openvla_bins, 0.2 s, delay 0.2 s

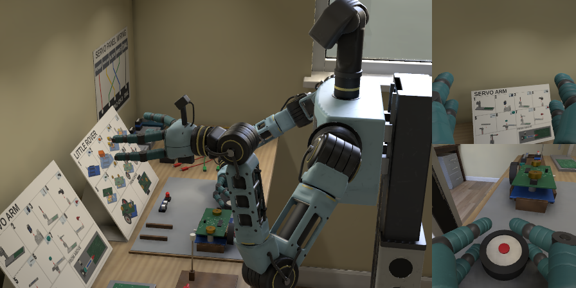R 54 171 2100, 9 64 -77, -100 4 -8, 19, tips 19 -21 129, 19 14 127, -19 34 131, -19 -35 131. L -162 -17 1369, -93 -7 37, 37 -37 85, 112, tips 19 66 131, 19 -66 131, -19 -66 131, -19 66 131. Base. Camera 980, 0 -93 -37

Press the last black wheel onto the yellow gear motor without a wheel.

128 128 128 128 128 128 104 128 128 128 128 128 128 128 127 128 128 129 127 128 128 128 128 128 128 255 128 128 128 128 128 128 128 128 128 128 128 128 128 128 128
